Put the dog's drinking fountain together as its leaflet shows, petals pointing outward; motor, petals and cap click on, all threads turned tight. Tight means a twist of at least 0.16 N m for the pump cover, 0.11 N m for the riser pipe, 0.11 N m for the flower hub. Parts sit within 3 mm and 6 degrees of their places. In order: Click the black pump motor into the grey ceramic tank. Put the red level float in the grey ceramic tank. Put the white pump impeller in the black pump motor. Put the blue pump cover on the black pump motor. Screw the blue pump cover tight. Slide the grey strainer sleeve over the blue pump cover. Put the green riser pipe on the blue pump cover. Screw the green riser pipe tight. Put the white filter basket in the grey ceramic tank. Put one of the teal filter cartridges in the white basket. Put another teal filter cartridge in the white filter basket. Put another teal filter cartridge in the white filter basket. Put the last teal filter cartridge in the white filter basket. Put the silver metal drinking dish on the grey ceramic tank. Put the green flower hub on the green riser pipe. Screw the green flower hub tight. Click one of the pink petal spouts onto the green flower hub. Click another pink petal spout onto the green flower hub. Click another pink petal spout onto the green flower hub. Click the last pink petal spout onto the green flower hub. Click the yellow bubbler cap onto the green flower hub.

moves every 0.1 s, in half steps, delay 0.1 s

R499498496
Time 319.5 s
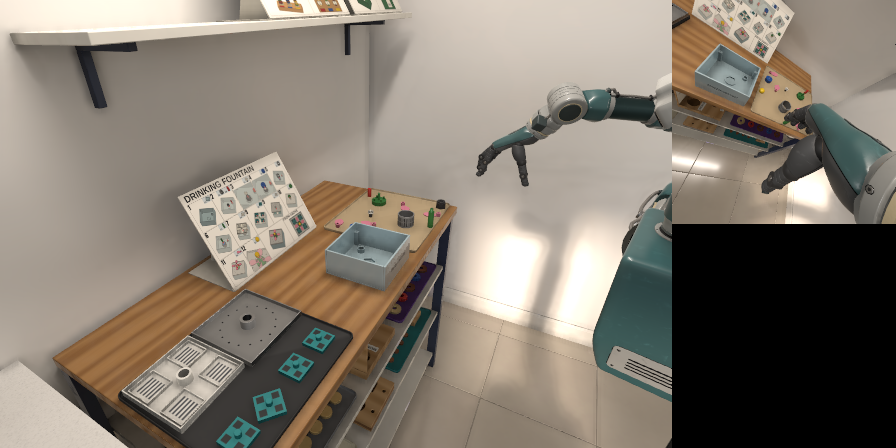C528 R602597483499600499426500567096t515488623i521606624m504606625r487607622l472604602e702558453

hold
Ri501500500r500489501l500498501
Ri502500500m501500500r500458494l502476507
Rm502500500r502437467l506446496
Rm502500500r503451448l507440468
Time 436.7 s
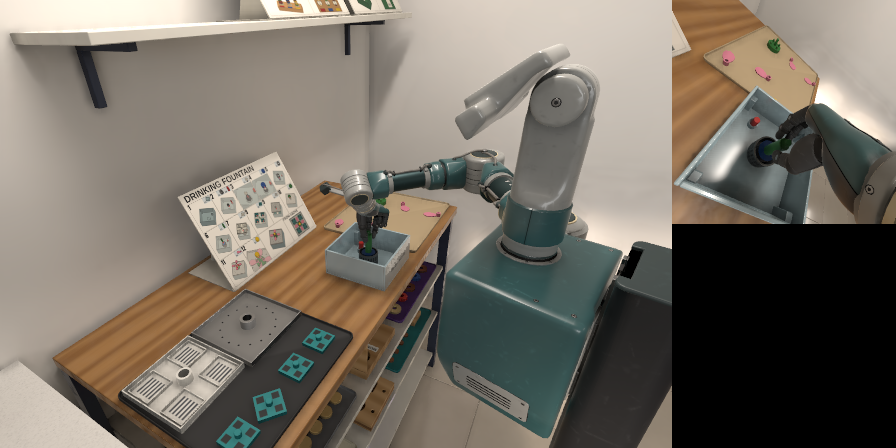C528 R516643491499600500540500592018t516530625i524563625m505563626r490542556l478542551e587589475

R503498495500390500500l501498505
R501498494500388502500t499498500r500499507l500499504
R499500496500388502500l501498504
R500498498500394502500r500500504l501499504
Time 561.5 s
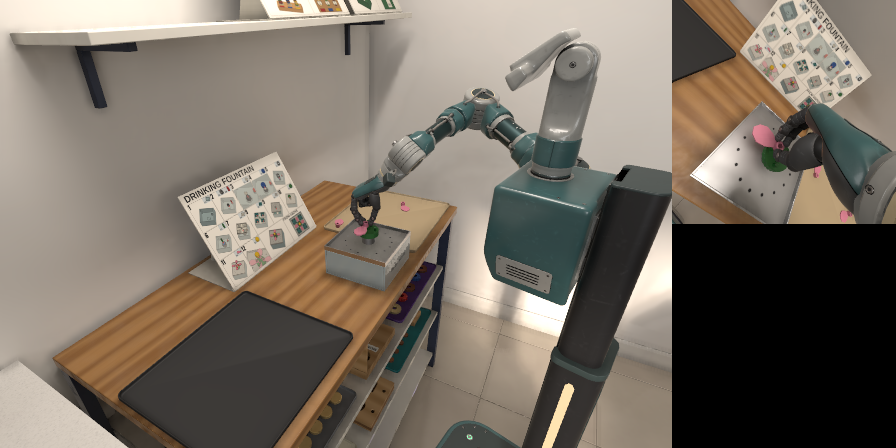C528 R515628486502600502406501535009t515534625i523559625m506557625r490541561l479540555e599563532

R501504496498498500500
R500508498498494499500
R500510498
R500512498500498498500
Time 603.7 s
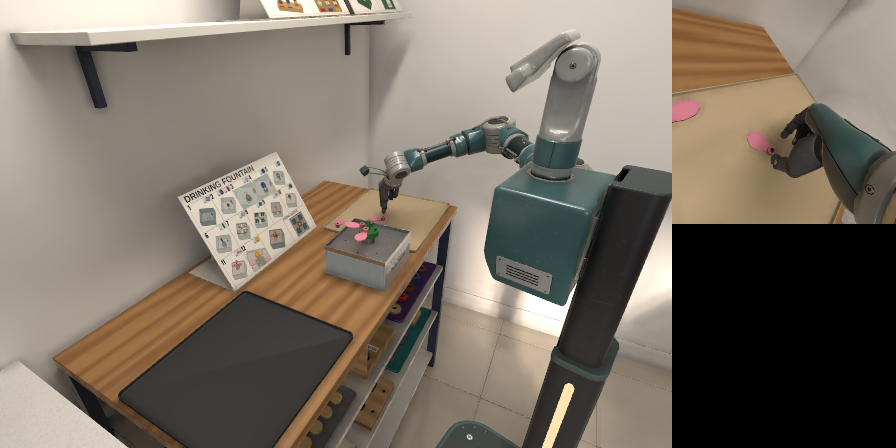C528 R534655562495600499497501600017t515524625i515570626m506544574r490540566l479539560e619585539

R501498498501500496500
hold
hold
hold
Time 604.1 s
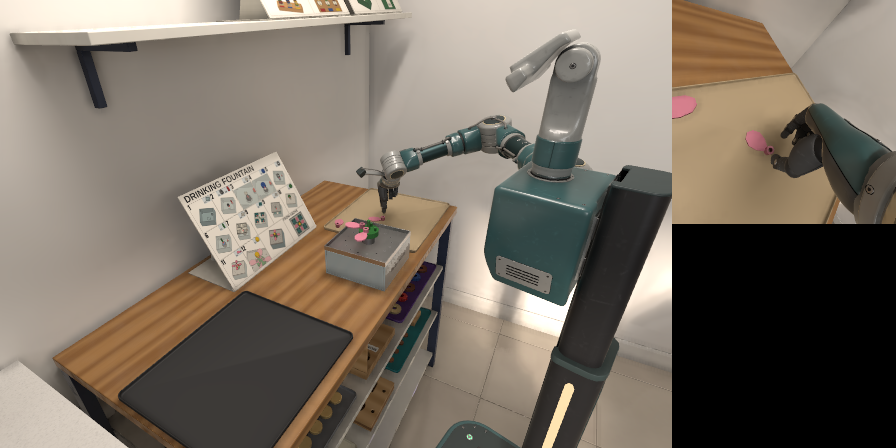C528 R534655562499600499498501600017t515524625i515570626m506544574r490540566l479539560e616584539

Rt500499500i500501500m500500501
Rt500491501i501510501m499501510
Rt499478502i503522502m498513534
Rt500470499i506529499m498541546
Rt500474497i506522498m499554537
Ri506513497m502547515
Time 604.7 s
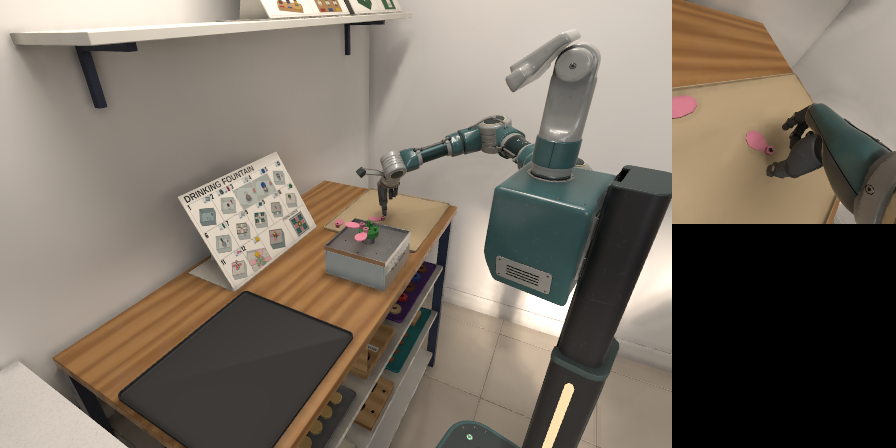C528 R534655562499600499498501600057t515503626i518592627m504558610r490540566l479539560e616584539

Rt500493498m502526502
hold
Ri500501500
Rt500506502i500496501m500499500
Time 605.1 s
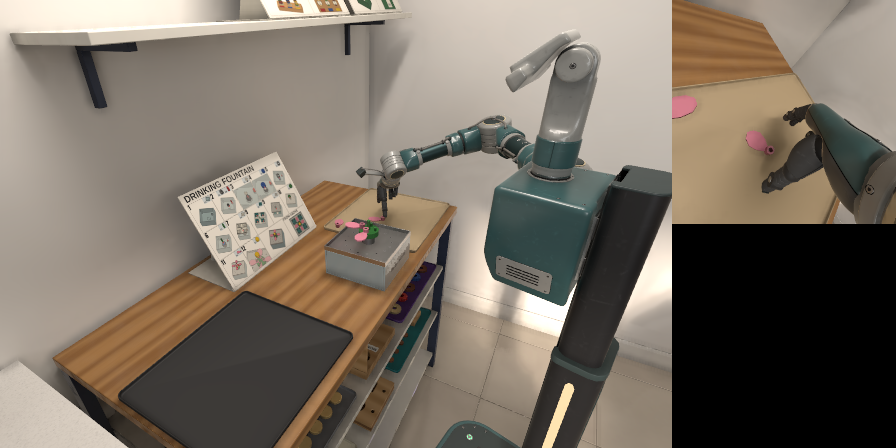C528 R534655562499600499498501600096t515488623i524605624m506606626r490540566l479539560e616584539

Rt500512501i500489501m500493499
Rt500515501i500486501m500488500
Rt500511500i500489500m501488500
Rt500510500i500489500m501487500
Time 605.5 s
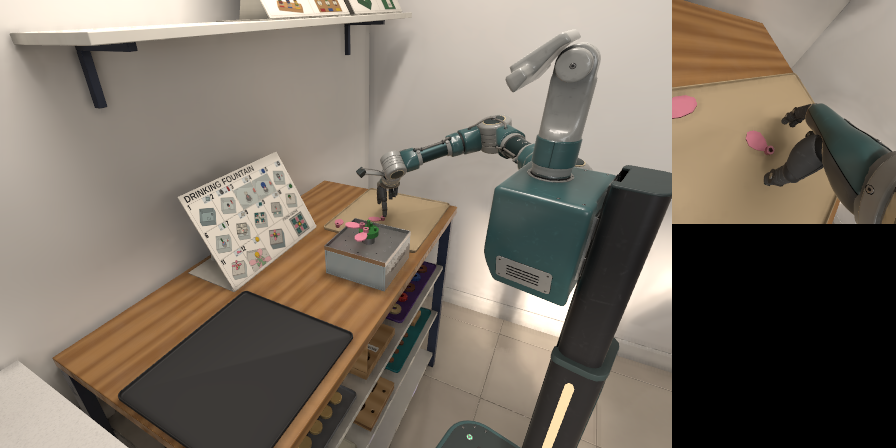C528 R534655562499600499498501600087t515497625i524597626m506601625r490540566l479539560e616584539

Rt500512500i500489500m500488500
Rt500512500i500489500m500488500
Rt500510500i500489500m500488500
Rt500509500i500488500m500488500
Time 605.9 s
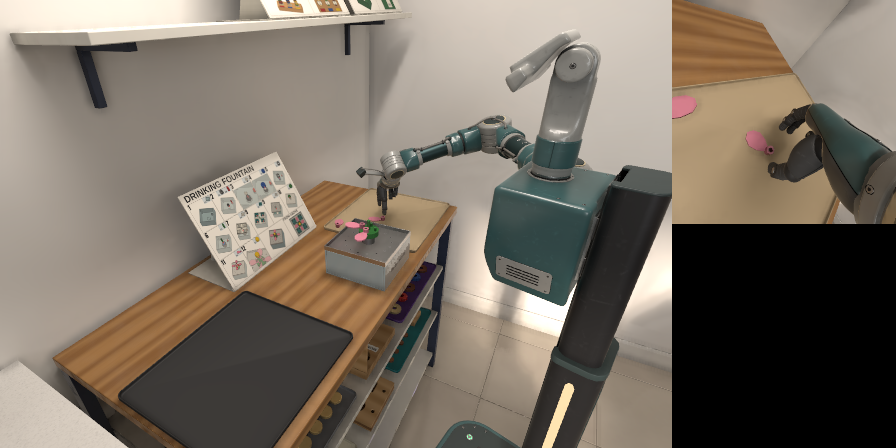C528 R534655562499600499498501600053t515514625i524580626m506583625r490540566l479539560e616584539

Rt500509500i500494500m500488500
Rt500503500i500495500m500495500
Rt500504500m500496500
Rt500505499i500496499m500498499
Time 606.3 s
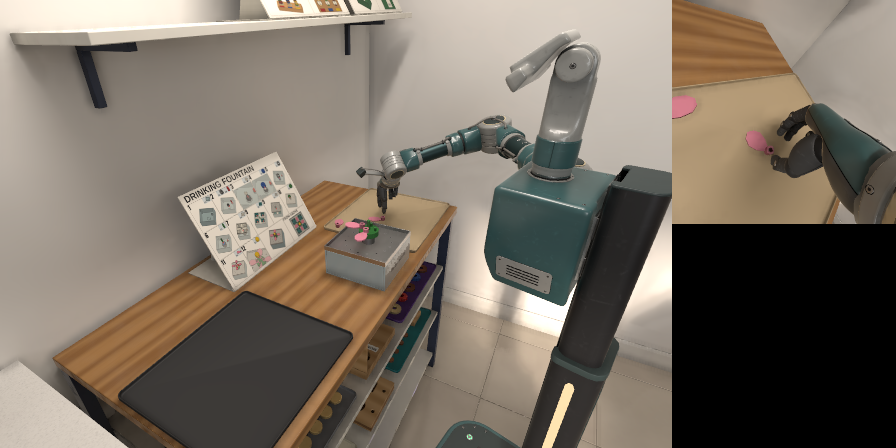C528 R534655562499600499498501600032t515523625i524570626m506570625r490540566l479539560e616584539

Rt500501500i500499500m500499500
Rt500501500
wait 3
R499490494502504500500
R499484494502506500500
